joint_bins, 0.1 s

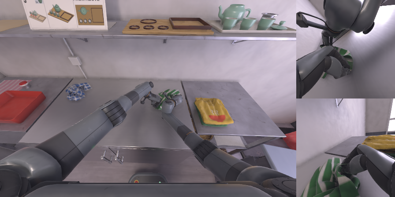R joints 25 10 -31 53 -50 -62 154, 708 -236 51, 76 -3 -65, 13 -97 21, 0, tips 16 37 125, 24 52 125, 6 52 127, -13 50 121. L joints 64 -2 -45 20 89 -56 -76, 631 -67 18, 1 -6 -100, -5 100 -6, 0, tips 16 -35 124, 24 -48 124, 6 -50 125, -13 -50 121. Torso joints 805. Base. Head 0 49. Camera 128 0 687, 66 0 -75, 0 -100 0

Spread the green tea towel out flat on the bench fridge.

128 128 128 128 128 128 128 0 130 138 123 128 122 125 128 124 126 128 128 128 128 128 127 128 128 128 128 0 128 126 128 128 128 128 128 128 128 128 128 128 128 128 128 128 128 128
